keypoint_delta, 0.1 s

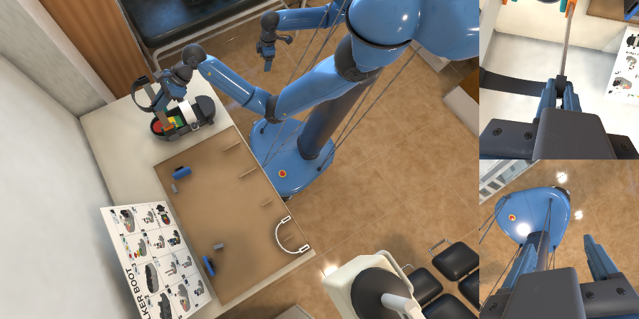R 107 1018 840, 0 100 0, -18 0 98, 72. L -291 822 497, -66 67 -35, 47 0 -88, 13. Base. Camera 1121, -1 94 34, 100 1 0

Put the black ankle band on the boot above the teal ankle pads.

R500500500500500500500500500 L500504500494500512506500489 B500500500
